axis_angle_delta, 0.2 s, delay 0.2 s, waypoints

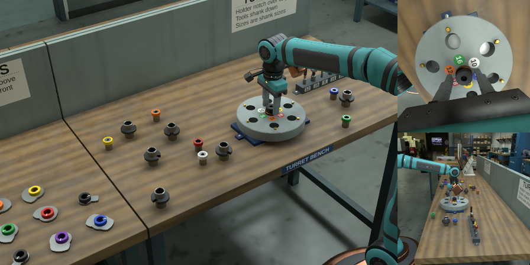R 595 112 77, 1 0 -100, 100 -1 1, 51. Base. Camera -675 1038 1102, 72 -37 -59, -47 -88 -3

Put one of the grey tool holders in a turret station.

position: 0.4 0.9 4.1; rotation: -0.34 0.04 0.94 0.9; gripper: 4.8
base: 0.0 0.0 0.0
